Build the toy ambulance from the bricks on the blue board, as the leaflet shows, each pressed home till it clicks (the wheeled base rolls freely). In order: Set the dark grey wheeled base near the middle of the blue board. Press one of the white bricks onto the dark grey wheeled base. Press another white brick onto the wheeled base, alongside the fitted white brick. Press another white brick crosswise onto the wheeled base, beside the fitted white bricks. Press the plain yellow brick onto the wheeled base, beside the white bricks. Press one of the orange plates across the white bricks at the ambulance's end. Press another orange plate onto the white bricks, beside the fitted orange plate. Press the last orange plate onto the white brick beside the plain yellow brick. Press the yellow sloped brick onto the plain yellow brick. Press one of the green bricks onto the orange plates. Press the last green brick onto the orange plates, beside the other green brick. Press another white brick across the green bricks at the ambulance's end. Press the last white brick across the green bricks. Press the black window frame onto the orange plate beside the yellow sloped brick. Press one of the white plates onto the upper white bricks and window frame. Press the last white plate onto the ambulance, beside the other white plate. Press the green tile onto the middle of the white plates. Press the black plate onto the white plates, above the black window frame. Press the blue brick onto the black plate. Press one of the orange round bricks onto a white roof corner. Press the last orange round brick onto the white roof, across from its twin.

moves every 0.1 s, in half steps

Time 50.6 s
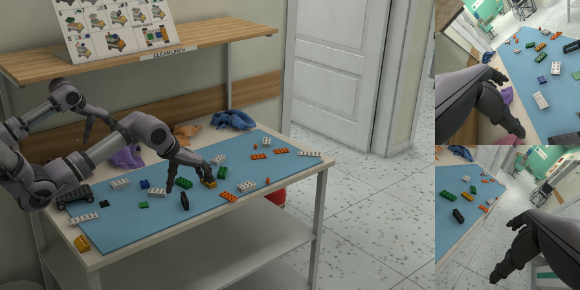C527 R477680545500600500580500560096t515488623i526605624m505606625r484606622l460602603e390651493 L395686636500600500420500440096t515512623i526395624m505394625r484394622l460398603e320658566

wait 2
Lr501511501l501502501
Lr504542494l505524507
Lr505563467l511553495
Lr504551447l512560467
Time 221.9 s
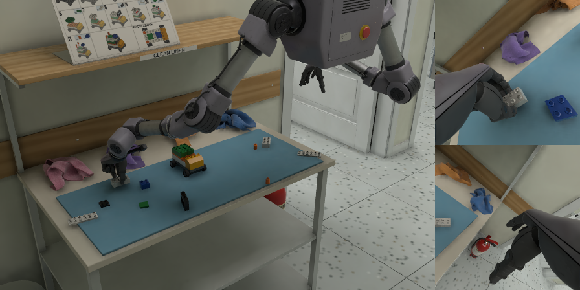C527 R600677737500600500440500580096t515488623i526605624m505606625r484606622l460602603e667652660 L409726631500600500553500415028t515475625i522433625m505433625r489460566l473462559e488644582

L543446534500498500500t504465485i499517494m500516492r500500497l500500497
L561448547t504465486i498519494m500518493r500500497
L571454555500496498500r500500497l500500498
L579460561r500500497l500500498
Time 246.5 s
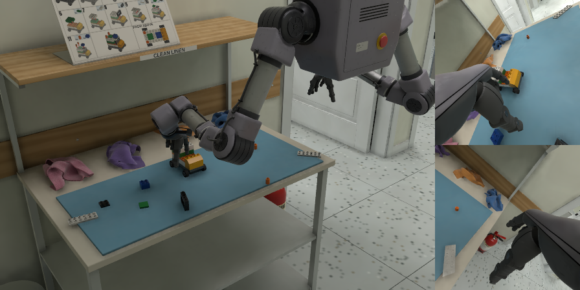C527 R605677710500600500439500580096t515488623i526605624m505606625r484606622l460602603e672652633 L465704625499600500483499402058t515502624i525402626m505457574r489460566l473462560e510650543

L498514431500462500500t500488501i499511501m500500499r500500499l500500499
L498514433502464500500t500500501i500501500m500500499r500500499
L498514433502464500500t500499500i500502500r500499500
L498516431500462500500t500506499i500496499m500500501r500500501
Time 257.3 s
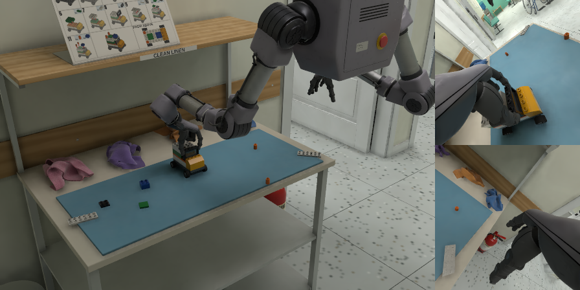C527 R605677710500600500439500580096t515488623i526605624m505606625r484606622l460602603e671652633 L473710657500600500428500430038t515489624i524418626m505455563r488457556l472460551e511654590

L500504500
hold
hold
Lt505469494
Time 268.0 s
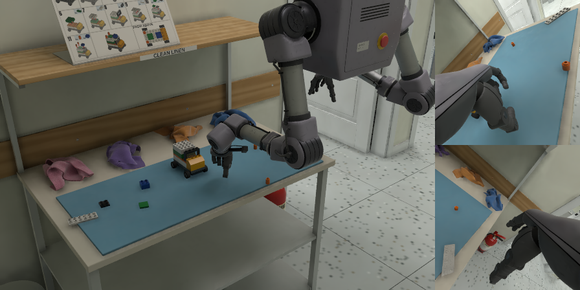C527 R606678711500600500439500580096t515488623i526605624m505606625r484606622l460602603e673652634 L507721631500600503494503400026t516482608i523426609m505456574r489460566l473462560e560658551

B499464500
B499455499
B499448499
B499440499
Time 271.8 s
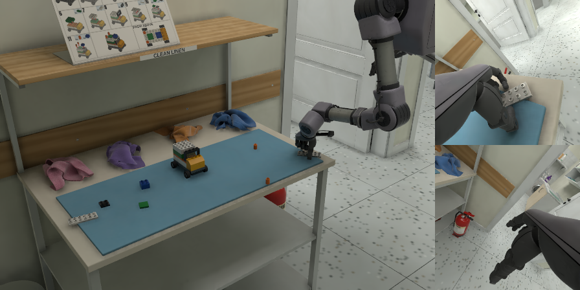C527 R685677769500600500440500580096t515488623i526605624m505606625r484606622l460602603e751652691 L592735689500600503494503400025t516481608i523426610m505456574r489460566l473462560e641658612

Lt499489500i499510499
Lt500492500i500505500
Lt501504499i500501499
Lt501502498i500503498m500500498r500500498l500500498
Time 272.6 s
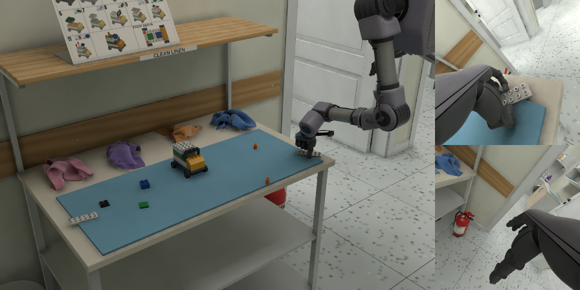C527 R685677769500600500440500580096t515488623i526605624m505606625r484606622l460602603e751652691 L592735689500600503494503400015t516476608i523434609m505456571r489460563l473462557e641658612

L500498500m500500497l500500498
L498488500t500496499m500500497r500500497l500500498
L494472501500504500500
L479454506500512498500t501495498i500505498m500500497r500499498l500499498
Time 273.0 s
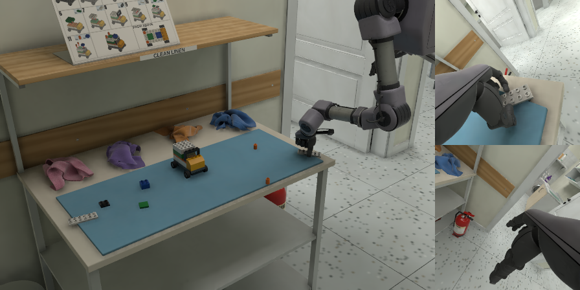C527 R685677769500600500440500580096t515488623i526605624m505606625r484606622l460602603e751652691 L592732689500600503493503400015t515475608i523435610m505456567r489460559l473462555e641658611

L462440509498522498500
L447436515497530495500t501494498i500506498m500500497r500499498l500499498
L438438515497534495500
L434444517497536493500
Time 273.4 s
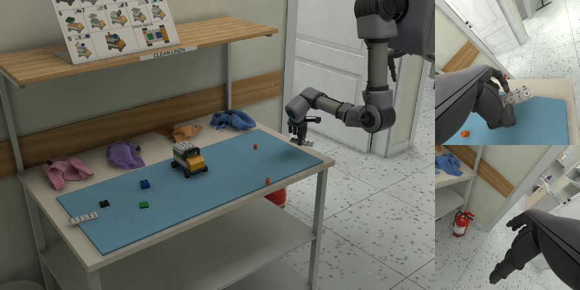C527 R685677769500600500440500580096t515488623i526605624m505606625r484606622l460602603e751652691 L582720692503600501474502403015t515475608i523435610m505456564r488459557l473461552e627660611

L434452517497536493500t501495498m500499499r500499499l500499499
L434456517497536495500
L434458517497534495500
L438462515497534495500
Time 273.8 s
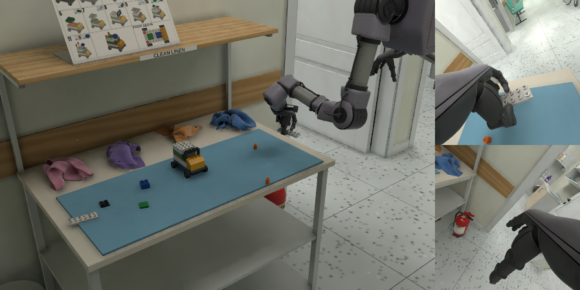C527 R685677769500600500440500580096t515488623i526605624m505606625r484606622l460602603e751652691 L569711695506600498451501413015t515475608i523435610m505455563r488458556l472460552e606659617

L440466516497534495500
L449474513496528497500
L457482511496524497500
L470494509496518497500
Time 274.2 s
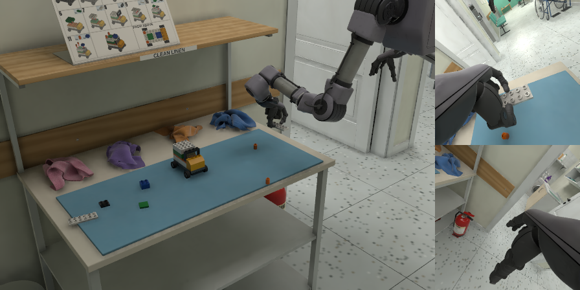C527 R685677769500600500440500580096t515488623i526605624m505606625r484606622l460602603e751652691 L558705697507600494434501425015t515475608i523435610m505455563r488458556l472460552e592656627

L481500507498512498500
L491502503
L496502499
hold
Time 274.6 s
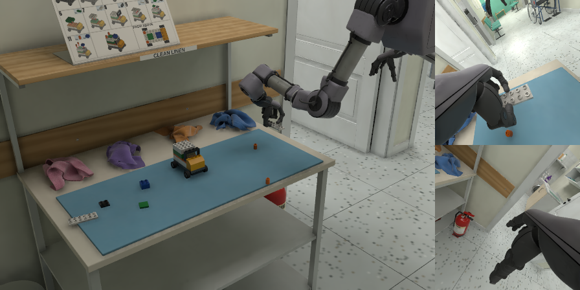C527 R685677769500600500440500580096t515488623i526605624m505606625r484606622l460602603e751652691 L556705698508599493430501429015t515475608i523435610m505455563r488458556l472460552e589655630

hold
B500501500
B502506500
B504514500
B508525500
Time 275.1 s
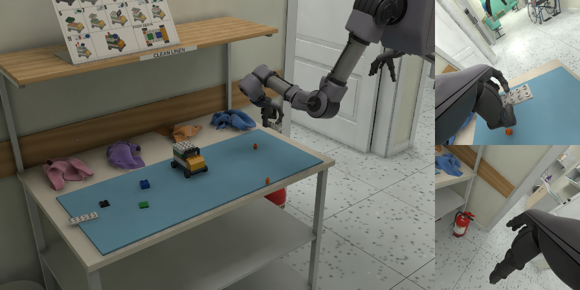C527 R683677768501600500440500580096t515488623i526605624m505606625r484606622l460602603e749652690 L554705698508599493430501429015t515475608i523435610m505455563r488458556l472460552e587655630

B511536500
B514545500
B516554500
B518560500
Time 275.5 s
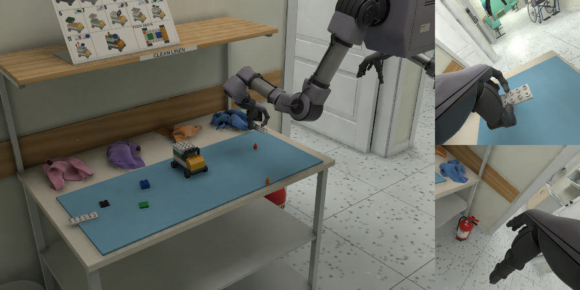C527 R666677762500600500440500580096t515488623i526605624m505606625r484606622l460602603e732652684 L537705691508599493430501429015t515475608i523435610m505455563r488458556l472460552e570655623

B519565499
B520568499
B521569499
Lt501496499i500507496m500500499r500499499l500499499 B521569500
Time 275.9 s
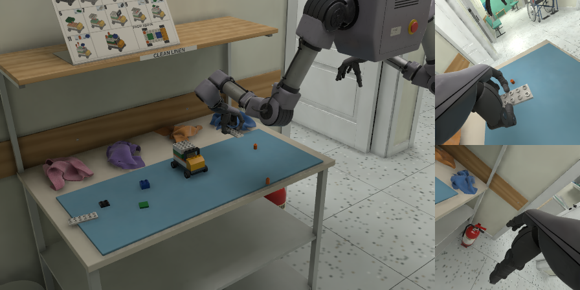C527 R640677752500600500440500580096t515488623i526605624m505606625r484606622l460602603e705652674 L510705681508599493430501429015t515475608i523435610m505455563r488458556l472460552e543655614

B520565500
B518560500
B516555500
B514547500
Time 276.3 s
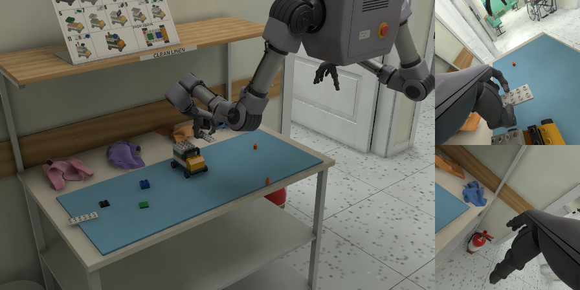C527 R617677744500600500440500580096t515488623i526605624m505606625r484606622l460602603e680652665 L487705673508599493430501429015t515475609i523435609m505455562r488457555l472459551e518655604

B512540500
B509530500
B506520500
B503509500
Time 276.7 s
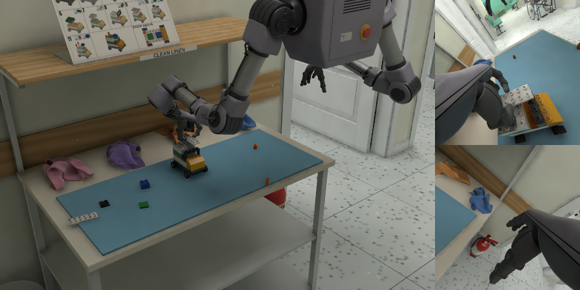C527 R601677738500600500440500580096t515488623i526605624m505606625r484606622l460602603e667652660 L471705667508599493430501429015t515476609i523435609m505455562r488457555l472459551e505655600

hold
hold
hold
hold
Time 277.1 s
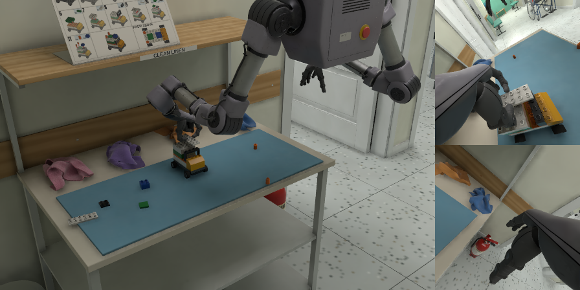C527 R601677738500600500440500580096t515488623i526605624m505606625r484606622l460602603e667652660 L471705667508599493430501429015t515476609i522435609m505455562r488457555l472459551e505655599

hold
L500508500495502505500
L500514498490504510500
L502512500
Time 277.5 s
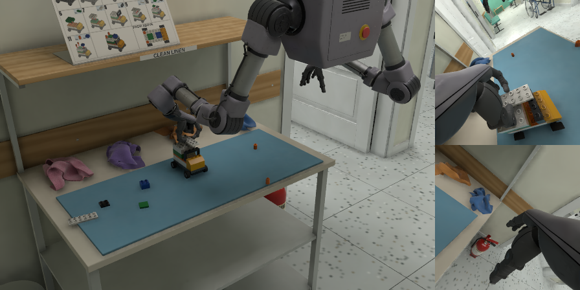C527 R601677738500600500440500580096t515488623i526605624m505606625r484606622l460602603e667652660 L471707667505599490429496430015t515476609i522435609m505455562r488457555l472459551e506656601

L502508500497502504500
L500508498t500495498i499506498
L500508498
L500506500
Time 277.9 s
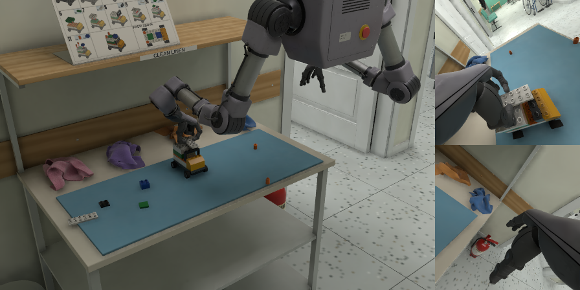C527 R601677738500600500440500580096t515488623i526605624m505606625r484606622l460602603e667652660 L471708667503599489428494430015t515475609i522435610m505455562r488457555l472459551e507656602

L500504500
L500506500
L500506500
L500504500
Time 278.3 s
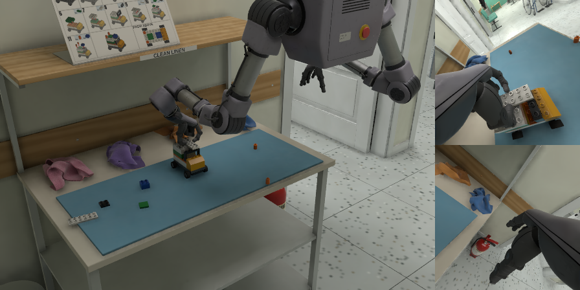C527 R601677738500600500440500580096t515488623i526605624m505606625r484606622l460602603e667652660 L471709667503599489428494430015t515475609i522435610m505455562r488457555l472459551e508656603

hold
hold
L500504500
L500504500498500500500
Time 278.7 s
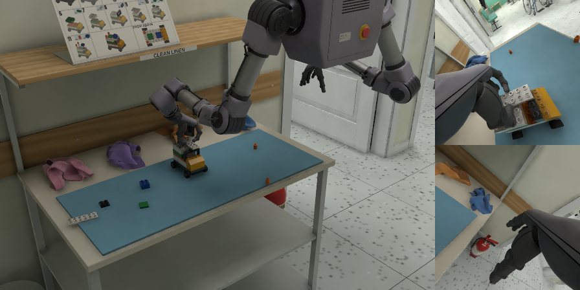C527 R601677738500600500440500580096t515488623i526605624m505606625r484606622l460602603e667652660 L471709667503599489429494430015t515475609i522435610m505455562r488457555l472459551e508656603

L500506500
L500508498
hold
hold
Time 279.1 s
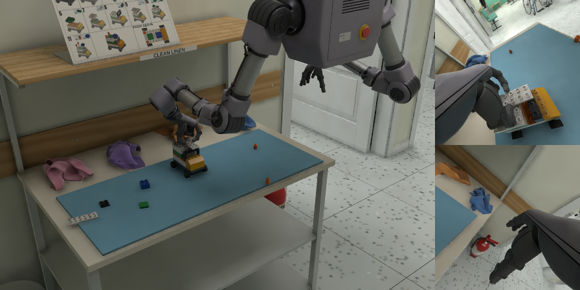C527 R601677738500600500440500580096t515488623i526605624m505606625r484606622l460602603e667652660 L471709667503599488429494430015t515475609i523435609m505455562r488457555l472459551e507656603

hold
L500504498t501497499i500503499
L500502500t500500501i500501500
Lt500501500i500499500
L500500500
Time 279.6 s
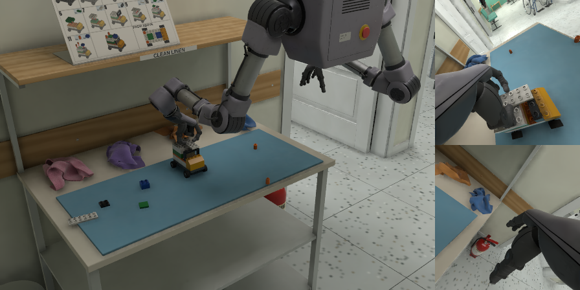C527 R601677738500600500440500580096t515488623i526605624m505606625r484606622l460602603e667652660 L471709667503599488429494430016t515476609i523435609m505455562r488457555l472459551e507656604

L500488498t500502500i500498500
L500478498t500502500i500498500
L498482500t500504500i500494500m500501504r500502504l500502503
Lt501502499m500501506r500503506l501503505
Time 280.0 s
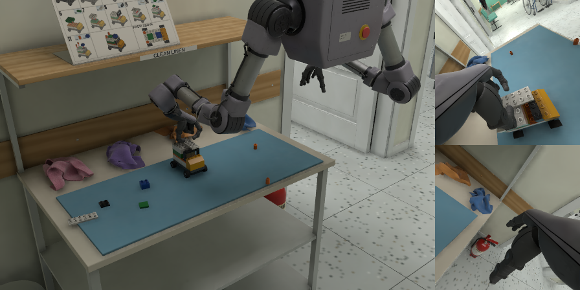C527 R601677738500600500440500580096t515488623i526605624m505606625r484606622l460602603e667652660 L471706667503599488429494430021t515479609i523431609m505456564r488458558l472461552e507656603

L500498500r500502507l501502506
Lt501500500m500500506r500501506l500501505
L500500500502500500500t500498500i500502500m500500507r500501505l500500504
L500502500508498501500t500494500i499505500
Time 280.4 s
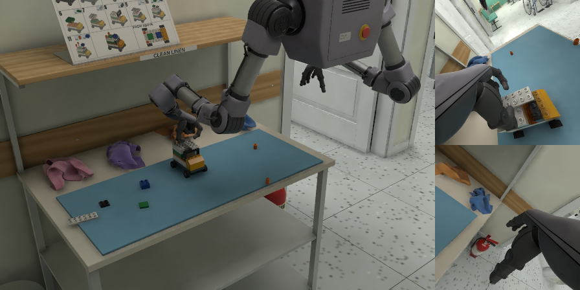C527 R601677738500600500440500580096t515488623i526605624m505606625r484606622l460602603e667652660 L471706667503599489429494430022t516479608i523429609m505456571r489460565l473462558e507656603

L500500498514494502500t500491500i499509500
L501500496515492505500t500489500i499510500
L501500496515494505500i499510500
Lt500495500i500505500
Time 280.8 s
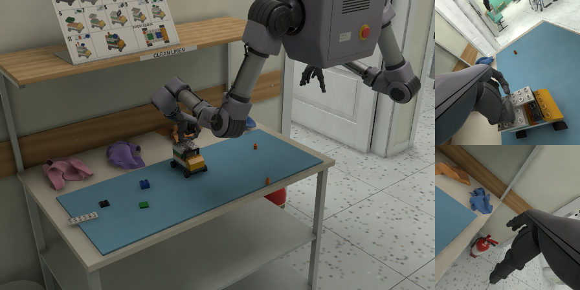C527 R601677738500600500440500580096t515488623i526605624m505606625r484606622l460602603e667652660 L471706667501600498432499427005t515468608i522440610m505456574r489460566l473462559e507656596

L500500500504498501500t500496500i500504500
Lt500505499i500502499
Lt501497497i499509496m500500498r500499498l500500499
Lt500501500i500501500m500501500r500499500l500500501
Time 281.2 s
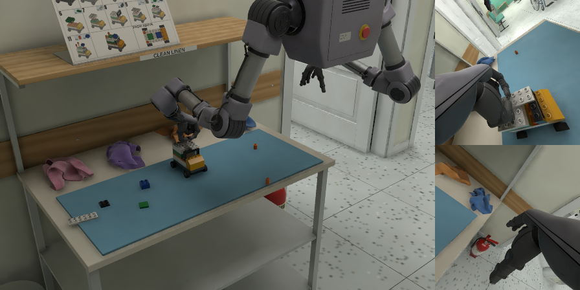C527 R601677738500600500440500580096t515488623i526605624m505606625r484606622l460602603e667652660 L471706667500600500432500426000t516467607i521447607m505456573r489460565l473462559e507656594

Lt500497501m500500501
L500502500t500500501i500498501m500500501r500500501l500500501
L500506500t501492497i500506496m500500498r500500498l500500498
L500510500t500498500i500499500m500500499r500501500l500500499
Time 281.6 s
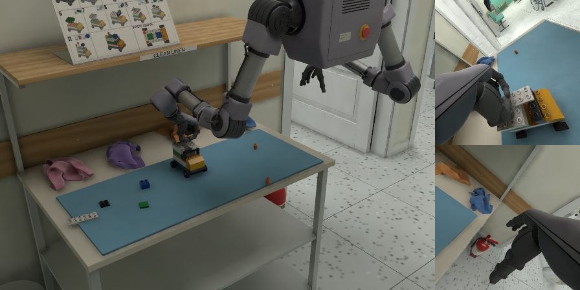C527 R601677738500600500440500580096t515488623i526605624m505606625r484606622l460602603e667652660 L471707667500600500432500426000t516462607i521448607m505457573r489460565l473462559e508656594

L500512500i500497502
L502514498m500500501l500500501
L505516495r500500501
L508524491498500498500
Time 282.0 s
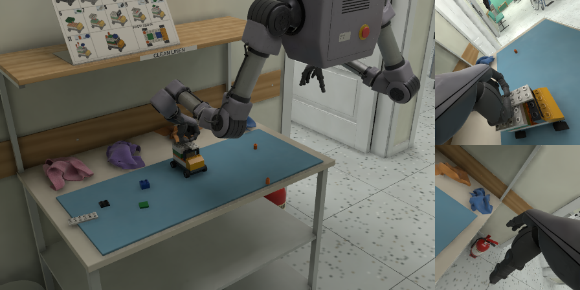C527 R601677738500600500440500580096t515488623i526605624m505606625r484606622l460602603e667652660 L471708667500600500432500426000t516462606i522445608m505457574r489460566l473462559e508656595

L508528491t499502502i500497502
L508528491t499502503
L510530490498500500500t500500502i500500502r500500499
Lt500496500i500504500m500500498r500500498l500500498
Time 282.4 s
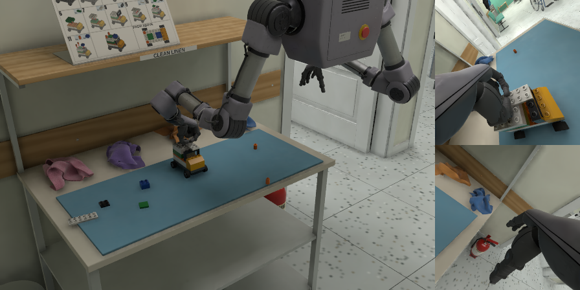C527 R601677738500600500440500580096t515488623i526605624m505606625r484606622l460602603e667652660 L471709667501600500432500426000t516462606i522445606m505457574r489460566l473462559e508656595

Lt501491497i499508497m500500497r500500497
L505516495t502488496i499510496m500500497r500500497l500500497
L498504498500500502500t501492498i499507498m500500497r500500497
L494494499t501494499i499506499m500500497r500500497l500500498
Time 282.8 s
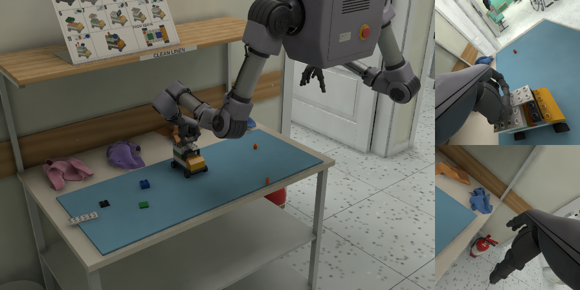C527 R601677738500600500440500580096t515488623i526605624m505606625r484606622l460602603e667652660 L471709667501600500432500426000t516457605i521448606m505457570r489460562l473462556e508657595

L494490501t499506504i500496505m500500504r500500504l500500503
L496484501i500495504
L500484502t500505502
Li500498500l500500501
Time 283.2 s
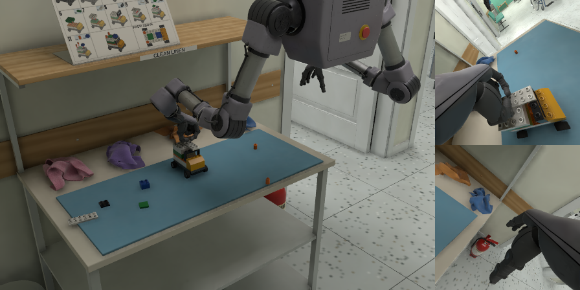C527 R601677738500600500440500580096t515488623i526605624m505606625r484606622l460602603e667652660 L471707667500600500432500426000t515463608i522443610m505457574r489460566l473462559e508656595

hold
L500500500
R500500500 L500494500t500503500i500498500
L498480498500498500500t500506500i501495500
L490468488500494500500t500509501i501492500
